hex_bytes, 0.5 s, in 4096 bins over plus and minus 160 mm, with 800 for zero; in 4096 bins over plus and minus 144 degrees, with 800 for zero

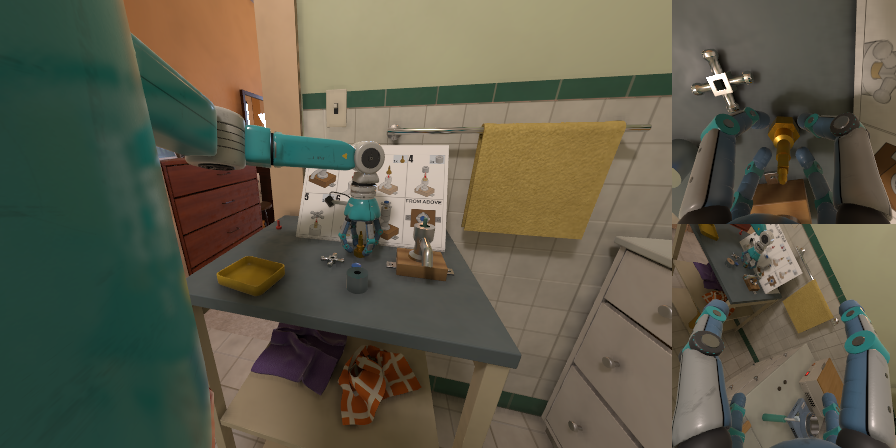R 452 -206 -201, -13 40 90, 97 -11 19, 126, tips 0 -73 123, 72 0 123, 0 72 123, -72 0 123. L 61 240 509, -1 100 -1, -33 1 94, 41, tips 0 27 123, 27 0 123, 0 -28 123, -27 0 123. Head 55 19. Camera 267, 0 33 94, 100 0 0

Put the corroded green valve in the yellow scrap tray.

8008008008008008000008008008008008008008008008008008008007E77E84FC80080080FAA88008147FF800800800800800800800800800800800
